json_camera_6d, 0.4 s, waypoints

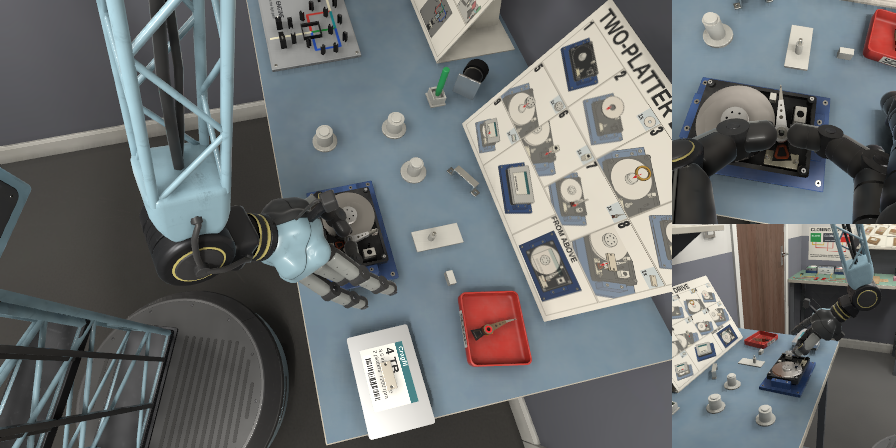R 24 26 606, 66 5 75, 33 87 -35, 8, tips 0 -19 158, 30 98 175, 0 13 160, -30 97 175. Camera 658, -1 -37 -93
{"arm": {"position": [0.024, 0.026, 0.606], "rotation": [0.671, -0.483, -0.563, 0.333, 0.874, -0.353], "gripper": 0.008, "thumb": [0.000, -0.019, 0.158], "index": [0.030, 0.098, 0.175], "middle": [0.000, 0.013, 0.160], "ring": [-0.030, 0.097, 0.175]}}

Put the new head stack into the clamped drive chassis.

{"arm": {"position": [0.022, 0.028, 0.613], "rotation": [0.671, -0.482, -0.563, 0.334, 0.875, -0.351], "gripper": 0.000, "thumb": [0.000, -0.016, 0.156], "index": [0.030, 0.102, 0.173], "middle": [0.000, 0.010, 0.158], "ring": [-0.030, 0.102, 0.173]}}
